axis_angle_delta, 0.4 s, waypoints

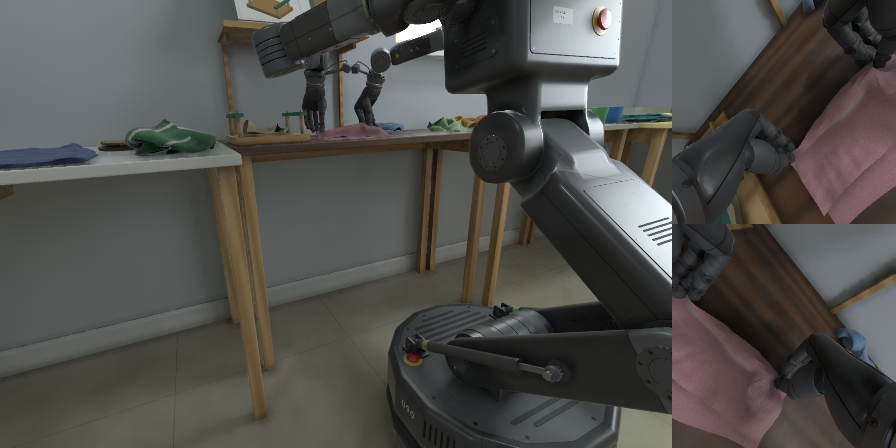R 615 21 812, -24 -5 -97, 95 20 -25, 0, tips 14 36 125, 21 49 125, 5 51 126, -12 47 122, -28 49 110. L 607 206 812, -24 5 -97, -95 20 25, 0, tips 17 -38 125, 23 -52 126, 5 -50 126, -12 -47 122, -28 -49 110. Base. Camera -452 625 848, 87 -38 -32, -41 -91 -3

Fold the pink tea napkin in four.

right position: 0.0 0.0 -0.1; rotation: 0.23 -0.97 0.00 2.9; thumb: 0.2 1.7 -0.7; index: -0.1 -0.5 -0.2; middle: -0.1 -0.1 -0.2; ring: -0.1 0.6 0.1; little: -0.2 0.6 0.1
left position: 0.0 0.1 -0.2; rotation: -0.17 -0.98 -0.01 2.4; thumb: 0.0 -1.7 -0.7; index: -0.3 0.7 -0.3; middle: -0.1 0.1 -0.2; ring: -0.1 -0.6 0.1; little: -0.2 -0.5 0.1
base: 0.0 0.0 0.0
